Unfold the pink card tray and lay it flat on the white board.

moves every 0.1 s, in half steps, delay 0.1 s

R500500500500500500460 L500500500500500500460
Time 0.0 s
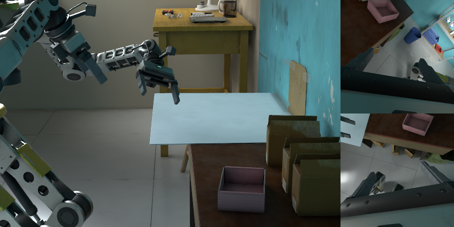C515 R450566594547583531547506412110e404550515 L488603681516554417416464460110e411590744

R509502495500506500460 L509500489504494500460
R523506489498514502460 L523502472510482501460
R532510482498520504460 L539500454514476502489
R535514480498522504460 L549498441516474502500
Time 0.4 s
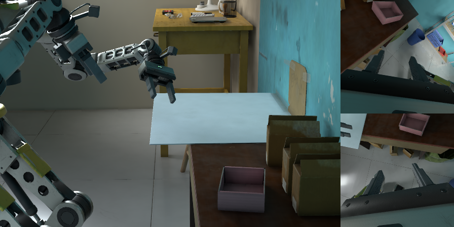C515 R454567592548584526539506408070e406551516 L493603675524559423421466450060e415589743

R533520476498520502460 L554498434516472502500
R535524474498520502500 L556498430516472502500e566516451
R535526472498522502483 L558498428514472502500
R535528472498522502500 L557498426514472500500
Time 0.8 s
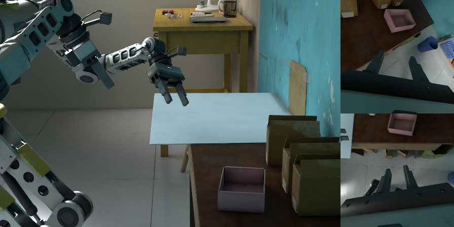C515 R461571587549585518526505404029e407552517 L503603663536566434431471433060e425590737

R531528471498522502500 L556498428516474500500
R527528473498520504500 L556498430516474502500
R523526474498520504500 L556498430516472502500
R519524478498522502500 L554498430516472502500
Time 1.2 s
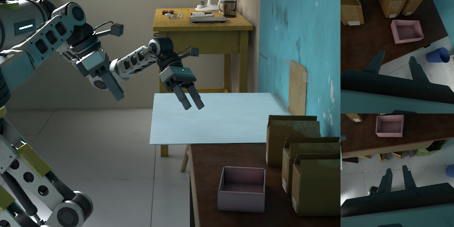C515 R468578581549587507509503400026e408555518 L517602645548574453448480417060e443592716

R514522479498522502500 L554496430516474502500
R512522481498522502500 L552498431516474502500
R508522483498520504500 L549498437516474502500e550460417
R504518484498520502500 L545500445514474502500e550446433
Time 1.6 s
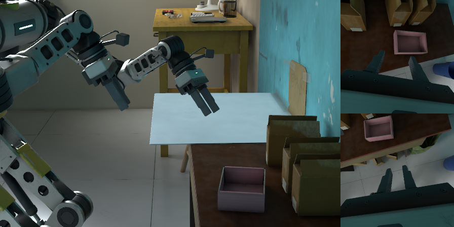C515 R470582577548588498493502400026e409557519 L528602631553580472466490407060e455586697

R497518488498522502500 L539498454514472502500e545440441
R493518489498522504500 L530500463516474502500e535444440
R493512493498516502500 L519498476512480499500e521462454
hold
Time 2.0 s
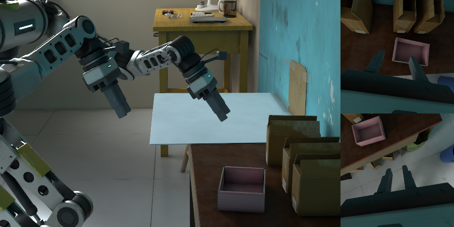C515 R470586575546588491480500402026e410558520 L534602623556582489482499402060e462577687

hold
R500500500
hold
R500504500 L502504500
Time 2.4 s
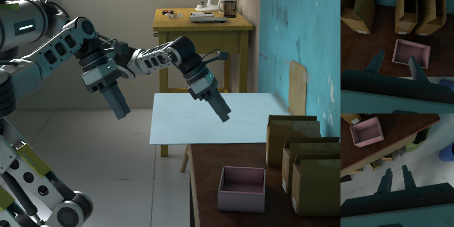C515 R469586574546588490478500402026e410558520 L535601623557582491484500401060e463575684

R500516500e500512500 L502516500e500514500
R500532500e500530500 L500534500e500532500
R500546500e498542500 L498548500e500544500
R500552500e498546500 L500552500e498546500
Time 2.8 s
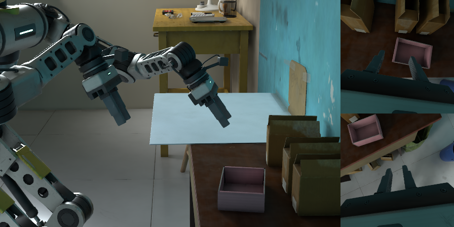C515 R469591574546588490478500402026e410561520 L535607623557582491484500401060e463578684

R500548500e498544500 L500546500e500544500
R500542500e500542500 L500544500e500542500
R500538500e500540500 L500538500e500540500
R500540500e500540500 L500540500e500540498
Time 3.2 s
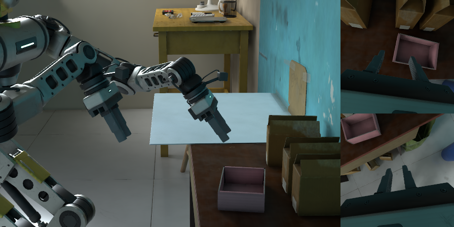C515 R469601574546588490478500402026e410571520 L535617623557582491484500401060e463588684

R500540500e500540500 L500538500e500540498
R500538500e500540500 L500538500e500538500
R500532500e502536500 L500532500e502534500
R500520500e504526500 L500520500e504528498
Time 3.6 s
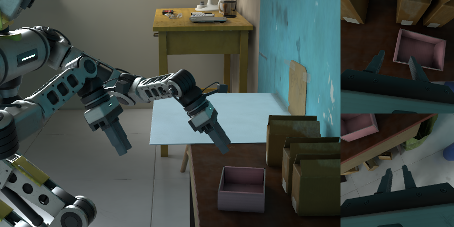C515 R469609574546588490478500402026e410579520 L535625623557582491484500401060e462596684

hold
hold
hold
hold
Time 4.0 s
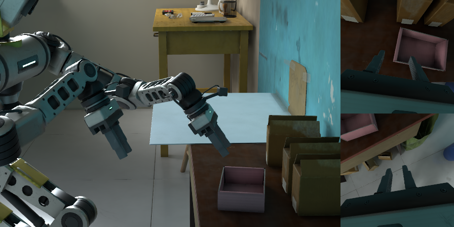C515 R469611574546588490478500402026e410583520 L535626623557582491484500401060e463600684

hold
L512520497e504494496
L525540495500500500468e507488493
L535554492e510480487
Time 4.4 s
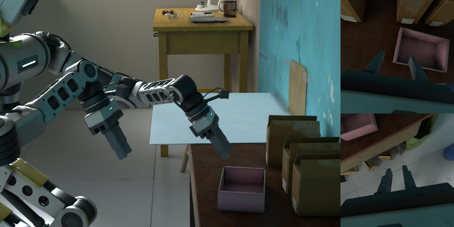C515 R469611574546588490478500402026e410583520 L537631622557582491484500401049e464599684

L539558490e511474477
L539556492500500502500e507474471
L533548494e506476468
L527538495e502484468
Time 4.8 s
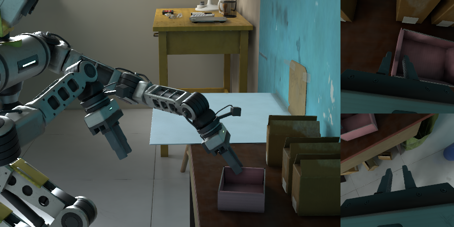C515 R469611574546588490478500402026e410583520 L545641621556582491484500401028e465595680

L521530496
L512518497
hold
hold
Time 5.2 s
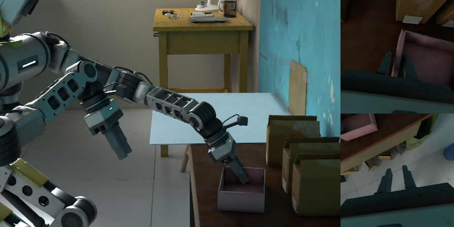C515 R469611574546588490478500402026e410583520 L548646620556582491484500401028e465592673

hold
L500500500500500498479
hold
hold
hold
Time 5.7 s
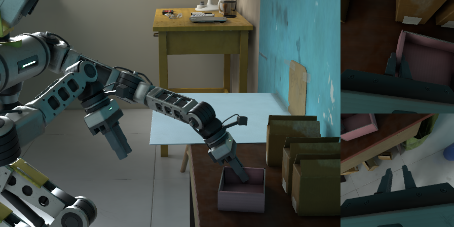C515 R469611574546588490478500402026e410583520 L548646620557582491484500401009e465593674

L500498502
L498476502500500500497
L492452499500500500505
L468440500
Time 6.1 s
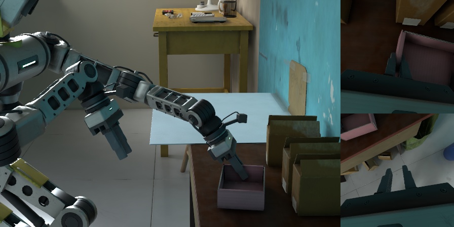C515 R469611574546588490478500402026e410583520 L548643620557582491484500401009e465592675

L439444505
L416456509500502500500
L404468509
L401478517500502502500
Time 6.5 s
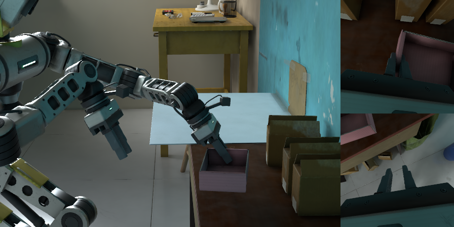C515 R469611574546588490478500402026e410583520 L534632621557581490483500401009e467593687

L403482523500504502500
L402488527
L404494531500502500500
L414496532500502500500
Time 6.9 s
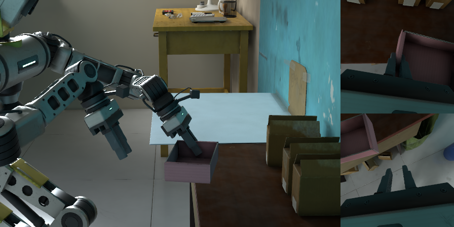C515 R469611574546588490478500402026e410583520 L514628626557581489481500402009e464596699

L422498529502504502500
L435498525
L449500520500502500500
L471500511
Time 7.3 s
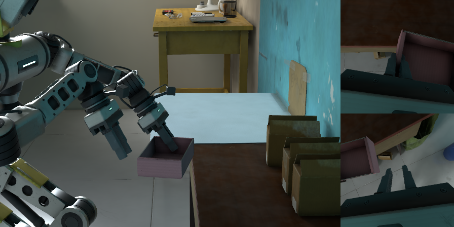C515 R469611574546588490478500402026e410583520 L498627632557582488479500402009e461599708

hold
hold
hold
L500500500
B500500506
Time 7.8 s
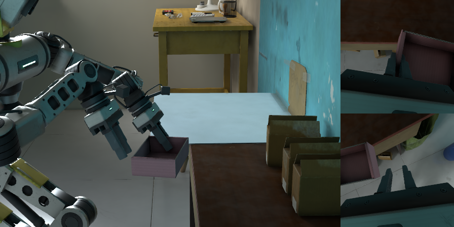C515 R469611574546588490478500402026e410583520 L496627633557581488479500402009e460599710

B500500516
B500500529
L500500502 B500500540
R502500502 B500500551
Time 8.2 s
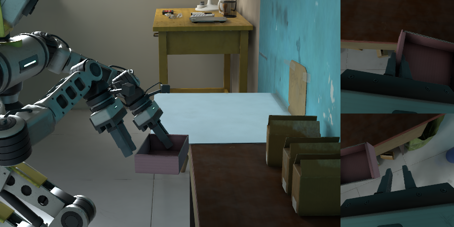C515 R473611580547588492484500401026e415583521 L496627640557581491484500401009e457599714

L500500502 B500500560
B500500567
B500500572
B500500577
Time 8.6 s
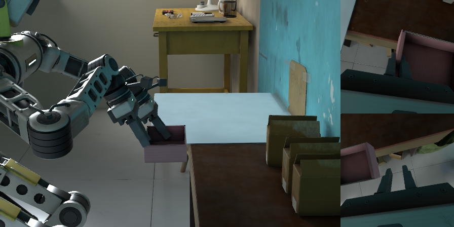C515 R482611600547588501502500400026e435583531 L493627663558581502503500400009e443599727

L500500502 B500500579
B500500580
L500500500 B500500578
B500500574
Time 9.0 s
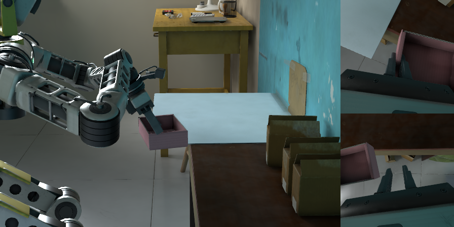C515 R488611626546588512525500403026e458583548 L484627691556581515526500403009e420599741

B500500569
B500500562
B500500553
B500500543
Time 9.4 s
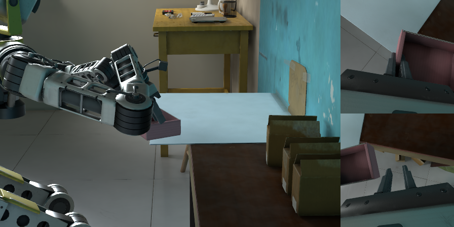C515 R488611649542588521544500410026e475583568 L472627712552581526544500410009e398599749

L502500498 B500500533
R500500498 B500500522
hold
R500500498 L500500498 B506500503
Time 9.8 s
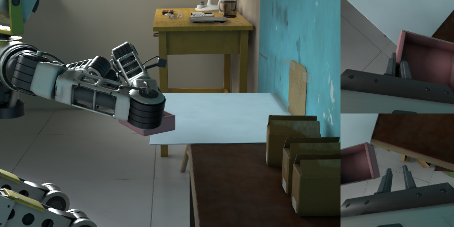C515 R487611659541588524552500414026e482583579 L465628720550581530552500415009e386599751

B517500503
B531500506
B543500509
B553501512
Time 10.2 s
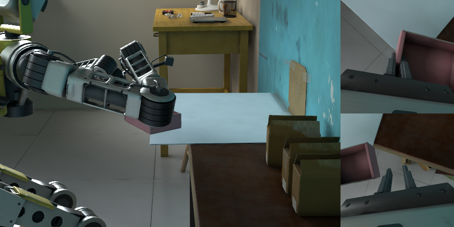C515 R494611665540588525553500415026e488583583 L472627725549581531553500415009e391599754

B560501513
B564501514
B564501514
B561501513
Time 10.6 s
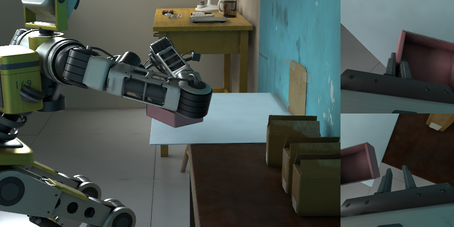C515 R515611684539588527556500417026e511583600 L490628743548581533556500417009e408599768

B555500512
B546500510
L500498500 B536500508
B523500505
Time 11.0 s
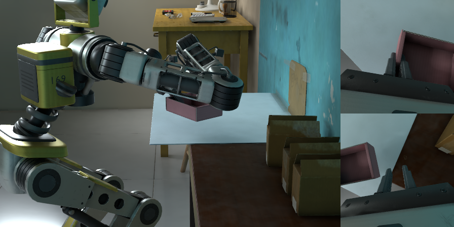C515 R533611700538588528559500419026e533583618 L506628759547582534559500419009e423599782

B510500502
R498498498500500500500
hold
R500500500
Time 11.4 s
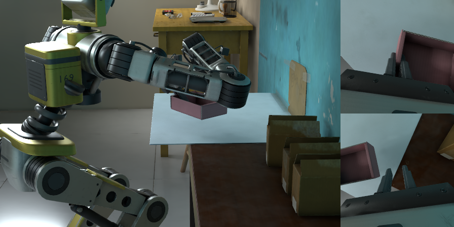C515 R535611703538588528559500419026e538583622 L509627761547581535560500420009e427599785

hold
hold
R494506515502516504520 L502508518500514500500
R486514533503532506500 L504518537500528500500
R478520550503538506500e505504581 L506526557498534500500
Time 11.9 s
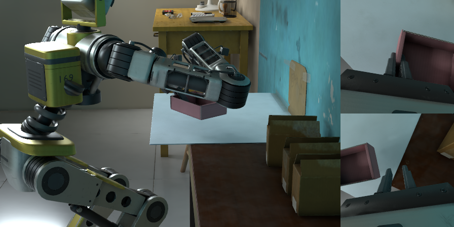C515 R535611704538589527556501417028e538583624 L509628762548581533557500418009e426599786

R473524557503538508500e504486585 L507528565498534502500
R472524565503538508500e500476593 L506530569500534502500
R470526567503540508500e493476594 L504530567500534500500
R468528567503540506500e487474593 L503530561500534500500
